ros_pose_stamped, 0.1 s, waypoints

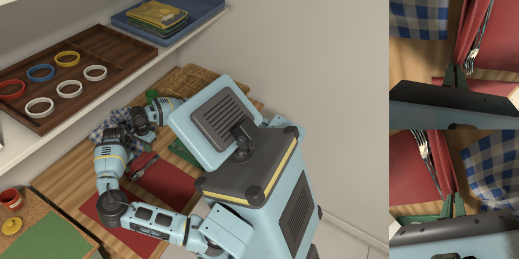R 576 17 850, -15 0 -99, 99 0 -15, 7. L 579 157 848, -15 0 -99, -99 0 15, 5. Base. Camera 11 573 1867, 33 -58 -74, -83 -56 7
right_pose: {position: {x: 0.5764, y: 0.0174, z: 0.8502}, orientation: {x: -0.705, y: -0.705, z: 0.056, w: 0.053}}
right_gripper: {position: 0.0069}
left_pose: {position: {x: 0.5793, y: 0.1573, z: 0.8483}, orientation: {x: 0.704, y: -0.706, z: -0.052, w: 0.054}}
left_gripper: {position: 0.0053}
base: {forward: 0.0000, left: 0.0000, turn_left: 0.000}

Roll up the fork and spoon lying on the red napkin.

right_pose: {position: {x: 0.5709, y: 0.0173, z: 0.8547}, orientation: {x: -0.709, y: -0.703, z: 0.038, w: 0.038}}
right_gripper: {position: 0.0074}
left_pose: {position: {x: 0.5737, y: 0.1561, z: 0.8530}, orientation: {x: 0.705, y: -0.707, z: -0.034, w: 0.036}}
left_gripper: {position: 0.0070}
